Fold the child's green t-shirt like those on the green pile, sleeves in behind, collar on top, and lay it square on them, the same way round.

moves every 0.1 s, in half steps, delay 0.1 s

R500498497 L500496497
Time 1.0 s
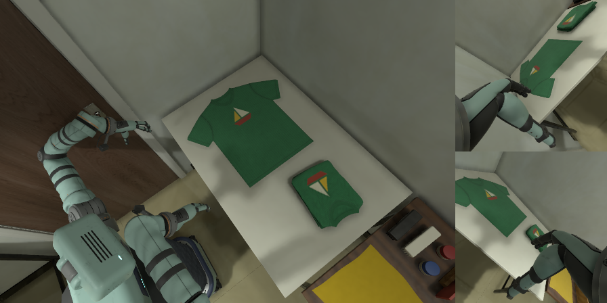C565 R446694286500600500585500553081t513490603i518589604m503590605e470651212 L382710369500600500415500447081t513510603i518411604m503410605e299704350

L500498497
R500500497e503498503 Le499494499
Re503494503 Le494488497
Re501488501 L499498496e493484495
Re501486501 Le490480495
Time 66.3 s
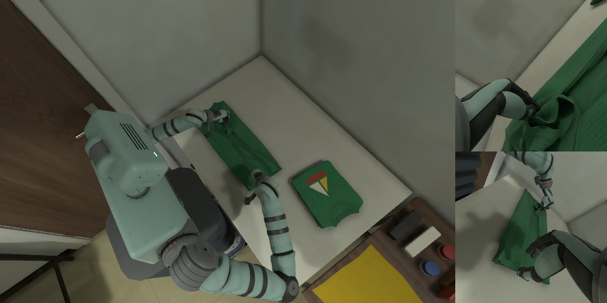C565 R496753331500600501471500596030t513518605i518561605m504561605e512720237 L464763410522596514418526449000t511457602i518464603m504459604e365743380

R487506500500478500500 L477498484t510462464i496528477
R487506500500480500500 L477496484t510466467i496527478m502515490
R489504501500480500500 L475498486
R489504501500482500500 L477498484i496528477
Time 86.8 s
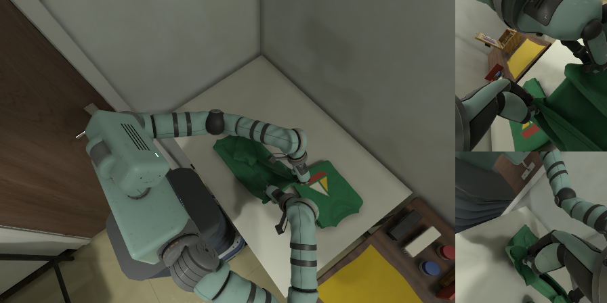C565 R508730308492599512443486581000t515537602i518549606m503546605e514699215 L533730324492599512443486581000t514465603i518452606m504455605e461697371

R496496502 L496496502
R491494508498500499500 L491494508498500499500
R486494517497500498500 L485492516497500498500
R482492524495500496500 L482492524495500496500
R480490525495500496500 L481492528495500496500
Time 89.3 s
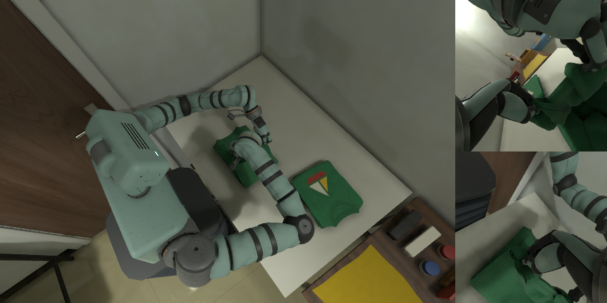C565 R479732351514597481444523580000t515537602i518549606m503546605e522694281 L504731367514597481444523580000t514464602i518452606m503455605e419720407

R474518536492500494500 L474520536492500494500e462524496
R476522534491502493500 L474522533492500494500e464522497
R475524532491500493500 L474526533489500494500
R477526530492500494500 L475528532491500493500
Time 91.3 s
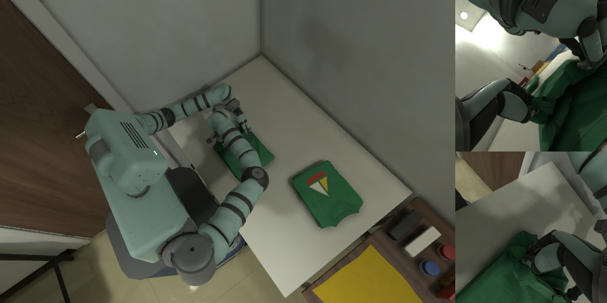C565 R462757376529586459451550571000t517538602i518549606m504541603e494698313 L487757392529587459450550571000t515464602i518451606m504455605e398733402

hold
R500496497
R501496496 L502496497
hold
L501496496
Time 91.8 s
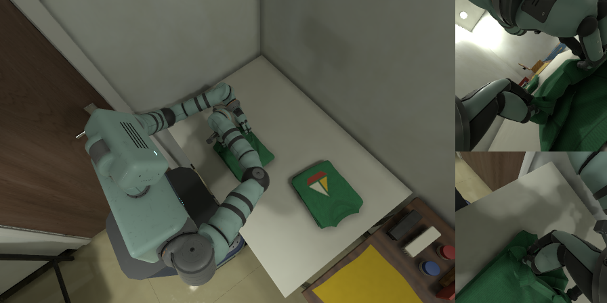C565 R462757375529586459451550571000t517538602i518549606m504541603e495698313 L487757392529587459450550571000t515464602i518451606m504455605e398733402

hold
hold
hold
Le506504492
Le514516478
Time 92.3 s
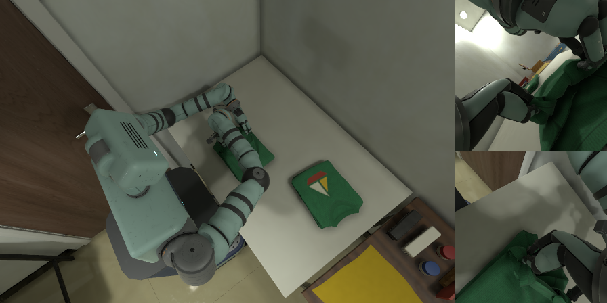C565 R462757375529586459451550571000t517538602i518549606m504541603e495697313 L487757392529587459451550571000t515464602i518451606m504455605e399733401

L500496497e521524463
Le527526455
Le528520458
L500498497500500500500
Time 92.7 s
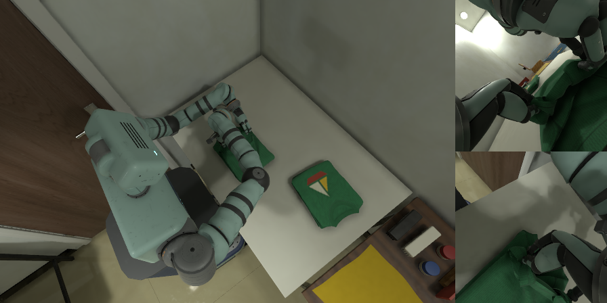C565 R462757375529586459451550571000t517538602i518549606m504541603e495698313 L488757392529587459451550571000t515464602i518451606m504455605e402737394

hold
hold
hold
hold
hold
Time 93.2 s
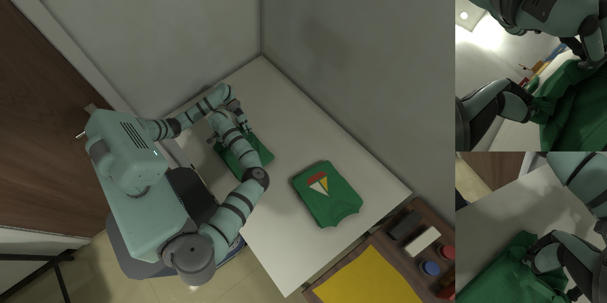C565 R462757375529586459451550571000t517538602i518549606m504541603e495698313 L488757392529586459451550571000t515464602i518451606m504455605e404739391

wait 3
L498498499
R498500499502500501500 L496500502502500501500
R498504499506500502500e504498498 L495504503503500502500
R498508499506500502500e507496498 L493508505505500504500
R497510500505500504500e504500498 L492508507506500505500
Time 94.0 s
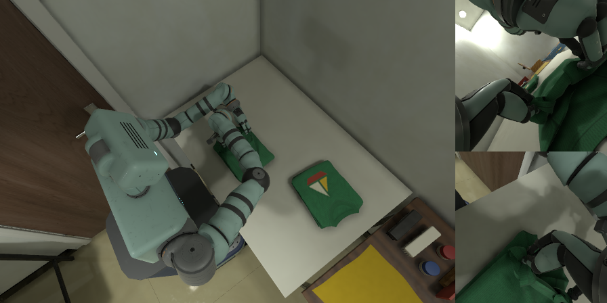C565 R462758376528588461450548572000t517538602i518549606m504541603e495697313 L487758393528587460450549571000t515464602i518451606m504455605e404738392

R499508502506500505500e504506495 L494508508506500505500
R500506500506500505500t506542463i496462474 L495504506508500503500t508457463i496539473
R498502499509500507500t503535476i497469482m501491494 L495502503511500506500t505464475i497532481m501515491
R497498498514500508500t498514494i498485494m500500499 L497498500514500508500t500485494i499516493m500505497e506498502
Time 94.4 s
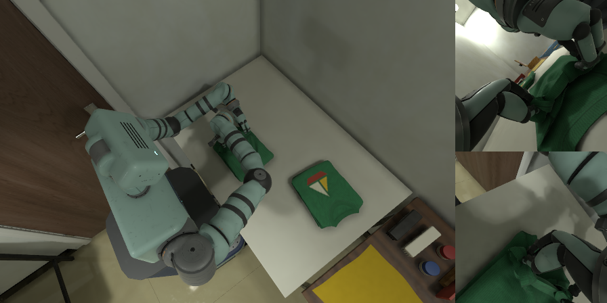C565 R462761377524590465448543574000t517538602i518549606m504541603e497699311 L485761395524590465448543574000t515464603i518451606m504455605e403738393

R498496499515500510500t496494501i499499499m500508502 L500496500514500508500t498505502i499501499m500496500
R498498499514500511500t496493502i500498499m501507502 L500496500514498511500m500497500
R498498499514500511500t496488502i501502499m501510502 L498496499514500511500t497508501i497497499m500493500
R498498499515500510500i501502499 L498496499515500510500t498504500i499500499m500497500
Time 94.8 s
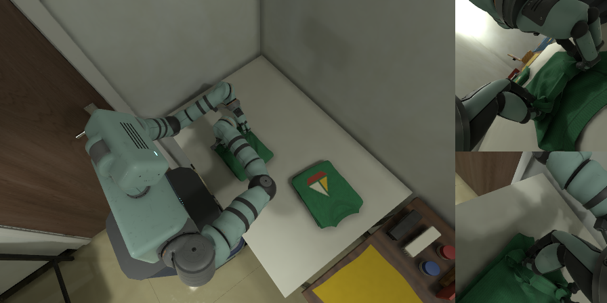C565 R461761377517595475445530578003t513532604i518549605m504548605e501703306 L485761396517595475445530578005t513469605i518451606m503452605e403737394

R498498499515500510500t499493500i500505500m500506500 L498496499515500510500t498508500i499495499m500495500
R500498497514500511500t500498500i500503501m500501500 L498496499514500511500t500502500i500498500m500498500
R498496499514500511500t501498500i500504501m500502500 L498496499515500510500t501503500i500495500m500496500
R500498500515500510500t501498500i500503500 L498498499515500510500i501497500
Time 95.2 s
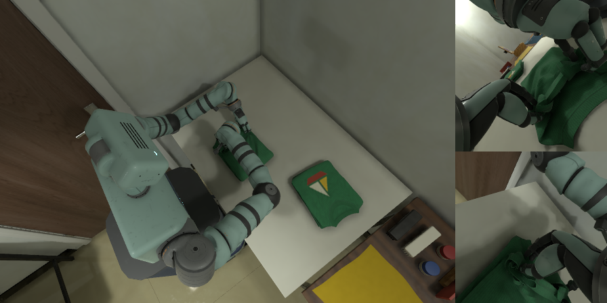C565 R461761378509599486443517581016t512525605i518553605m504554605e504707300 L485761396509599486443517581015t512475605i517447605m503447605e404736396

R498498499515500510500t501497500i500504500m500503500 L497498500514500511500t500503500i501496500m500496500
R498498499514500508500t500497500 L497496500513500510500
R495498503509500507500 L496496502511500506500t500502500
R492498507506500505500 L495498503
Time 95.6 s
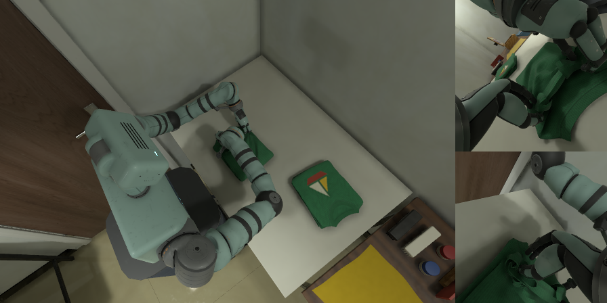C565 R460761379503600497443504582022t513522605i518557606m504557605e504711296 L484761397502600497442504582022t512478605i518443605m503443605e405734399

R490498510505500504500 L492498507503502502500
R489498511503500502500 L491498508
R489498511506500502500 L491498508503500502500
R490498513508500503500 L491498508503500502500
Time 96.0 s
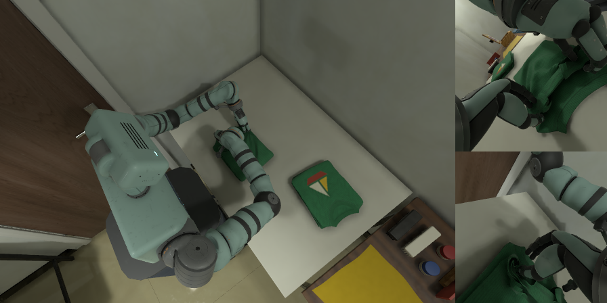C565 R458761382500600500443500582023t513522605i518557606m504557605e502713297 L482761399501600499443501582023t513478605i518443605m503443605e404733400

R489498511506500505500 L492498507505500504500
R487498513505500504500 L491498508505500504500
R490498513506500502500 L491496511505500504500
R490496513508500503500 L491496511505500504500e502500501
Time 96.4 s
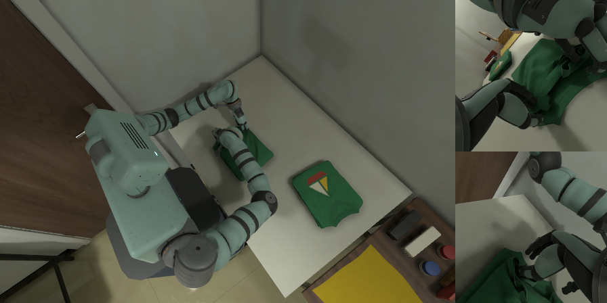C565 R456762385497600505443495582023t513521605i518557606m504557605e500714298 L480762402498600502443497582023t513478605i518443605m503443605e403732401

R490496510508500506500 L492496507506500502500e501500498
R491498508506500505500 L492498507
R491496508506500505500 L492496507503500502500
R491494508506500502500 L492494507503500502500
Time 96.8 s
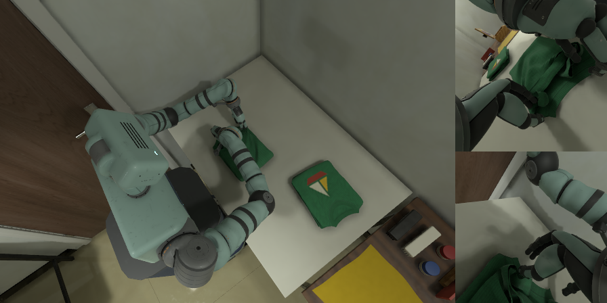C565 R454761388493599510443488581023t513521605i518557606m504557605e498716299 L479762405496600506443493582023t513478605i518443605m503443605e402732402

R494486508 L494486508503500502500
R495480506502500501500 L495480506
R496476502 L496476502
R498474496 L500474497
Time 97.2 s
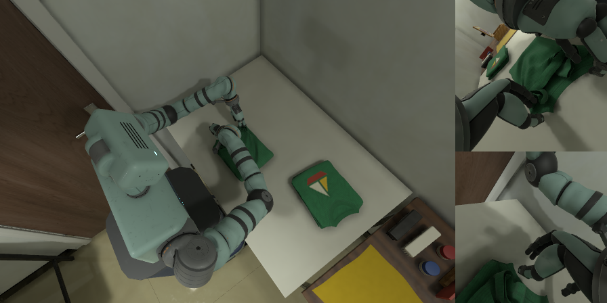C565 R452759390492599512443486581023t513521605i518557606m504557605e497715300 L478759406495600507443491582023t513478605i518443605m503443605e402730404

R502474491 L502474494
R504476488 L505474491
R507478488 L505476487
R507480488 L505480487
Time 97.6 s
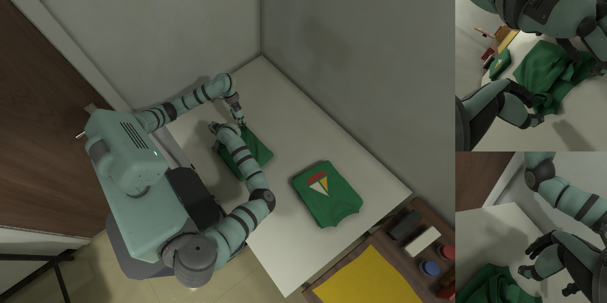C565 R453754389492599512443486581023t513521605i518557606m504557605e500713299 L478754406495600507443491582023t513478605i518443605m503443605e402728406

R502486491 L503486492
L501494496
hold
hold
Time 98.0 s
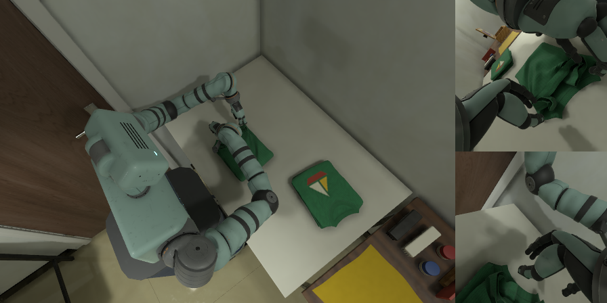C565 R454752388492599512443486581023t513521605i518557606m504557605e501712298 L479752404495600507443491582023t513478605i518443605m503443605e403727407

B500499500
B500492500
R501496496 B500478500
B500463500
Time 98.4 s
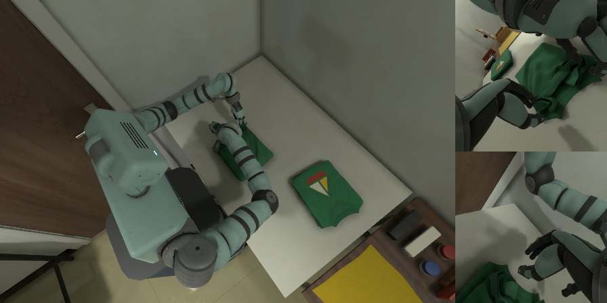C565 R454752388492599511443486581023t513521605i518557606m504557605e502712297 L479752404495600507443491582023t513478605i518443605m503443605e404727405

L505492487 B500452500
B500446500
B500446500
B500451500
